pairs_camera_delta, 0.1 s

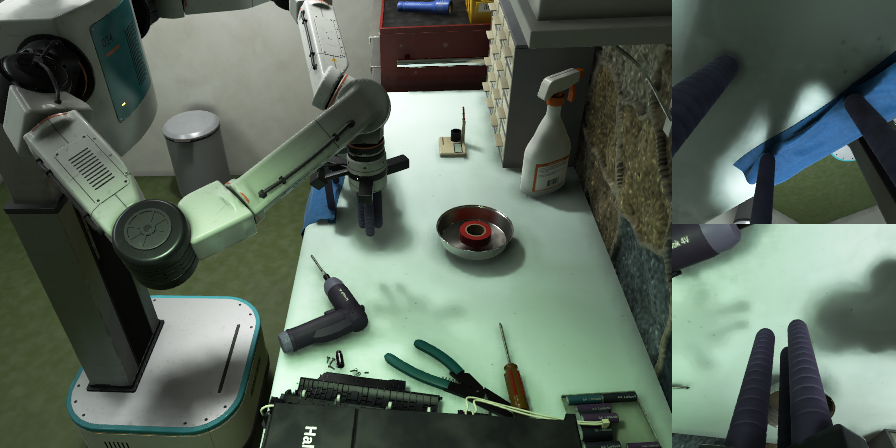R 64 2 1151, 8 79 61, -82 -30 50, 16. L 25 -74 1401, 11 79 60, -57 54 -61, 104. Camera 808, -7 -79 -61

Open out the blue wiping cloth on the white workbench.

R: position x=+0 y=+1 z=+1 rotation rx=+0.0 ry=+0.0 rz=+0.0 | L: position x=+33 y=+2 z=-1 rotation rx=+0.3 ry=+0.2 rz=-0.6 grip=-1
